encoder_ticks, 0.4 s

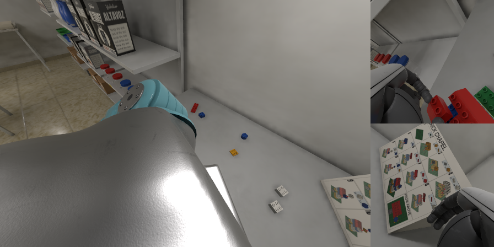R joints 90 77 -80 125 -111 61 -145, 469 -300 237, 0 0 -100, 96 29 0, 51, tips 15 14 124, 21 80 125, 4 79 125. L joints -49 3 72 132 27 -78 51, 18 591 99, 0 -1 -100, 7 -100 1, 16, tips 18 -25 107, 18 -67 108, 6 -45 63. Torso joints 291. Base. Head 78 49. Camera 91 76 583, 14 65 -75, 98 -21 0
3068,2929,1135,3465,786,2741,400,51,15,14,124,21,80,125,4,79,125,1492,2079,2863,3553,2352,1164,2632,16,18,-25,107,18,-67,108,6,-45,63,291,0,0,2048,2934,2602

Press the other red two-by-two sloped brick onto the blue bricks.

3068,2929,1135,3466,786,2741,399,51,15,13,124,21,80,125,4,79,125,1496,2074,2860,3515,2376,1206,2607,1,18,-32,104,18,-58,105,6,-45,63,291,0,0,2048,2934,2602
